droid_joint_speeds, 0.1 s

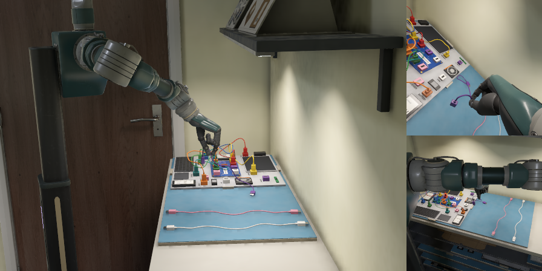R joints 80 95 -111 136 28 -53 76, 374 -321 169, -1 -2 -100, 98 -19 0, 0, tips 16 46 124, 16 61 125, 7 44 66, -10 41 59, -21 41 54. Torso joints 857. Camera -222 -1780 593, 36 91 -23, 93 -37 -3

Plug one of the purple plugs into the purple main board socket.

[0.00, 0.00, 0.00, 0.00, 0.00, 0.00, 0.00, 1.00, 0.000, 0.000, 0.000, 0.000, 0.000, 0.000, 0.000, 0.000, 0.000, 0.000, 0.000, 0.000, 0.000, 0.000, 0.000, 0.000]
